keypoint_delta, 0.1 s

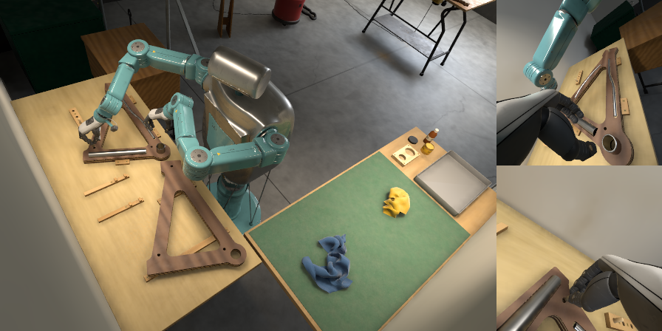R -489 1207 960, -1 100 0, -96 -1 -28, 0, tips 16 40 124, 21 51 125, 4 56 125. L -202 1103 986, 0 100 -1, 97 0 -23, 48, tips 15 -15 124, 21 -78 125, 4 -79 125. Base. Camera 1275, 13 79 60, 99 -16 0

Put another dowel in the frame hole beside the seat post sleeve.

R500500500500500500500500500t500506498i500499499m500494497 L500500500504500499495500501t500500500i500500500m500500500 B500500500
